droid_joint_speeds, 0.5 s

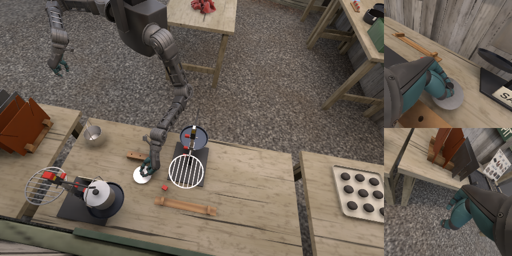R joints 84 63 -91 129 -125 79 -115, 463 -217 166, -12 -11 -99, 99 5 -12, 19, tips 15 23 124, 15 70 126, 6 43 74, -10 40 66. L joints -8 28 21 94 11 -36 86, 545 586 28, 77 -20 -61, -25 -97 0, 7, tips 15 -31 124, 16 -61 126, 6 -44 69, -10 -40 60. Torso joints 240. Base. Camera 686 970 1063, -44 -31 -84, -66 75 7

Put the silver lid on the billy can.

[0.00, 0.00, 0.00, 0.00, 0.00, 0.00, 0.00, 0.80, 0.000, 0.000, 0.000, 0.000, 0.000, 0.000, 0.000, 0.000, 0.000, 0.000, 0.000, 0.000, -0.11, 0.00, 0.08, 0.33, 0.02, -0.27, 0.02, 1.00, 0.000, 0.000, 0.000, 0.000, 0.000, 0.000, 0.000, 0.000, -0.009, 0.000, -0.003, -0.006, 0.000, 0.000, 0.000, 0.000]
